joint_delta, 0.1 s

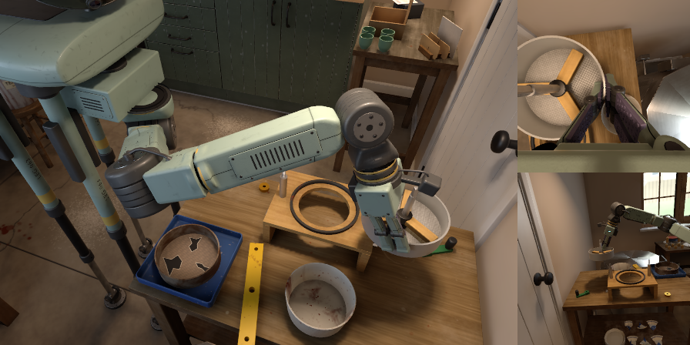R joints 61 112 -74 80 -85 88 31, 837 -182 1030, 42 -9 -90, -15 -99 3, 3. Torso joints 560. Base. Camera 730 -580 1541, -24 66 -71, 94 33 -1

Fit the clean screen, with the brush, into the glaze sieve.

R538487572594504553552497 B500500500
